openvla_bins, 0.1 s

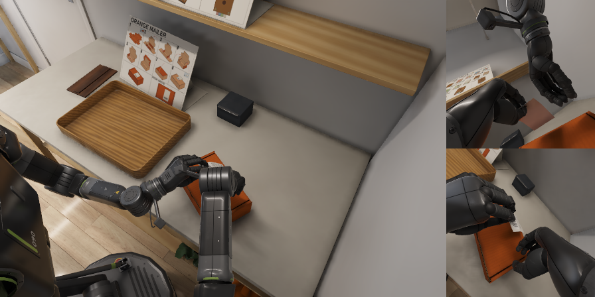R -2 142 839, -5 71 70, 35 -65 68, 20, tips 15 29 124, 21 65 125, 4 65 125, -13 65 122, -27 67 109. L -54 67 866, 78 -10 62, -36 73 58, 0, tips 16 -41 124, 21 -53 125, 4 -52 125, -12 -48 121, -28 -50 110. Base. Camera 894, 1 -62 -78

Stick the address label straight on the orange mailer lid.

128 128 128 128 128 128 53 128 128 128 128 128 128 128 128 128 128 128 128 128 128 128 129 136 131 129 129 127 0 128 128 128 128 128 128 128 128 128 128 128 128 128 128 128 128 128 128
